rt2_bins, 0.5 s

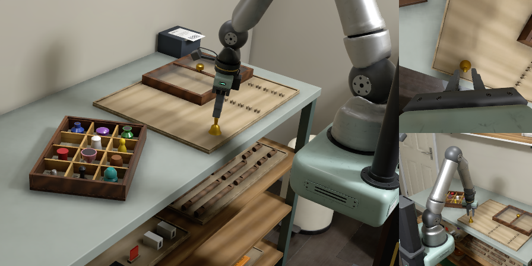R 430 46 78, 8 4 -100, 43 -90 0, 29. Camera -344 1392 834, 46 -75 -47, -83 -56 8

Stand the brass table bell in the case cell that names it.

0 128 128 109 128 128 125 189
